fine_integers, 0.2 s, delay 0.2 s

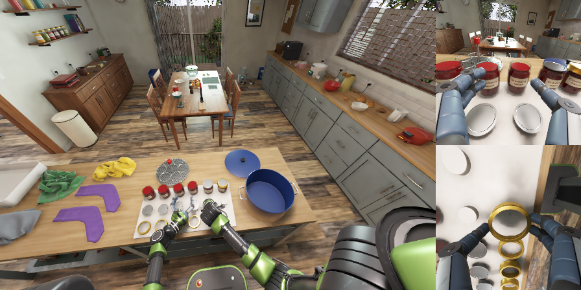R 419 2 931, 1 0 -100, -99 -10 -1, 64, tips 0 -39 145, 12 43 147, -12 41 147. L 515 152 980, 98 -12 -13, -12 -99 -1, 76, tips 0 47 146, 12 -46 147, -12 -46 147. Base. Camera 112 -9 1834, 70 -8 -71, -11 -99 0
41893,242,93075,-23289,21022,-49,6420,0,-3931,14491,1151,4261,14685,-1152,4136,14675,51504,15195,98014,22993,-1441,20245,7631,0,4703,14551,1152,-4647,14670,-1151,-4628,14672,0,0,0

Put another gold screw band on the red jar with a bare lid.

49625,198,101660,-23306,21030,-38,4920,0,-2852,14402,1152,3104,14584,-1151,3083,14574,51519,15197,98004,23000,-1445,20244,7598,0,4698,14556,1152,-4615,14670,-1151,-4595,14672,-4,4,-2
